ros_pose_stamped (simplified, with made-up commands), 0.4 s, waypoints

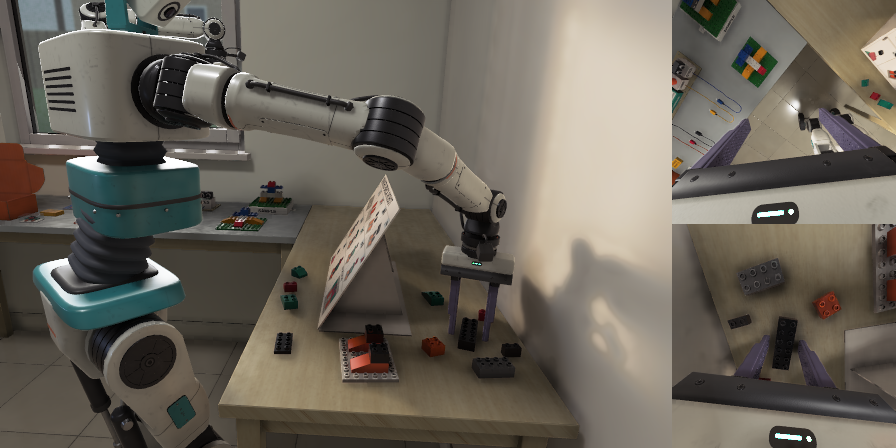R 461 -540 18, 0 0 -100, -39 92 0, 54. L 436 339 396, 0 0 -100, 0 -100 0, 128. Base. Camera -270 -864 445, 69 67 -27, 70 -72 3
right_pose: {position: {x: 0.4614, y: -0.5401, z: 0.0183}, orientation: {x: 0.200, y: -0.980, z: 0.001, w: 0.002}}
right_gripper: {position: 0.0535}
left_pose: {position: {x: 0.4362, y: 0.3392, z: 0.3961}, orientation: {x: 1.000, y: 0.000, z: 0.000, w: 0.000}}
left_gripper: {position: 0.1280}
base: {forward: 0.0000, left: 0.0000, turn_left: 0.000}

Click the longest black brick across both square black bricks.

right_pose: {position: {x: 0.4612, y: -0.5402, z: 0.0184}, orientation: {x: 0.200, y: -0.980, z: 0.001, w: 0.002}}
right_gripper: {position: 0.0002}
base: {forward: -0.0001, left: 0.0000, turn_left: 0.000}
